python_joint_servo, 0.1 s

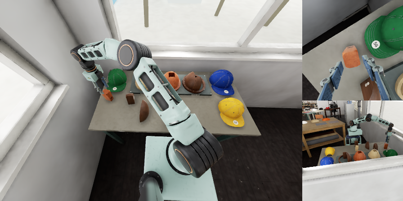R joints -34 64 38 56 -37 71 -8, 449 506 147, 0 -1 -100, 97 -26 1, 56. Torso joints 409. Base. Camera -11 138 731, 53 2 -85, 4 -100 0
arm.servo_j([-0.590, 1.114, 0.668, 0.975, -0.637, 1.233, -0.144])
arm.gripper.move(0.056)
torso.move(0.409)
base.move(0.000, 0.000, 0.000)

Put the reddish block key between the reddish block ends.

arm.servo_j([-0.598, 1.119, 0.664, 0.976, -0.635, 1.222, -0.117])
